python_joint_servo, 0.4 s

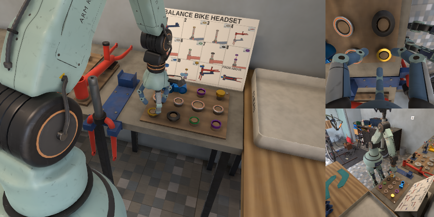R joints 4 29 120 1 23 -160, 408 -30 48, 1 0 -100, -90 43 -1, 60, tips 0 -38 147, 33 19 146, -33 19 146. Torso joints 285. Base. Camera -195 -296 598, 70 28 -66, 40 -92 4
arm.servo_j([0.070, 0.514, 2.086, 0.021, 0.400, -2.790])
arm.gripper.move(0.060)
arm.move_thumb(0.000, -0.038, 0.147)
arm.move_index(0.033, 0.019, 0.146)
arm.move_middle(-0.033, 0.019, 0.146)
torso.move(0.285)
base.move(0.000, 0.000, 0.000)

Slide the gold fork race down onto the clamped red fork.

arm.servo_j([0.071, 0.580, 2.071, 0.023, 0.360, -2.795])
arm.move_thumb(0.000, -0.038, 0.146)
arm.move_index(0.033, 0.019, 0.147)
arm.move_middle(-0.033, 0.019, 0.147)
